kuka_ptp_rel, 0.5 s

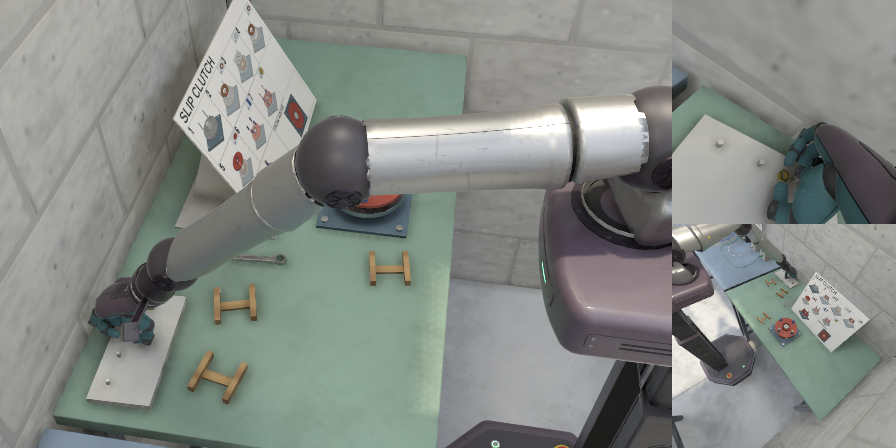R joints -13 92 -18 47 27 7 -1, 759 52 868, -1 0 -100, 99 -11 0, 10, tips 18 29 106, 18 65 108, 6 43 74, -10 40 66, -21 39 60. Torso joints 928. Base. Camera 308 679 1875, 11 -68 -73, -99 -16 0

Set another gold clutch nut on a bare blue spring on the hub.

PTP_REL {A1 -0.04, A2 0.24, A3 -0.09, A4 -0.22, A5 0.03, A6 0.01, A7 0.12}
GRIP(3.5)
SET_thumb({thumb_x 0.0, thumb_y 5.2, thumb_z 0.0})
SET_index({index_x 0.2, index_y -5.9, index_z -0.6})
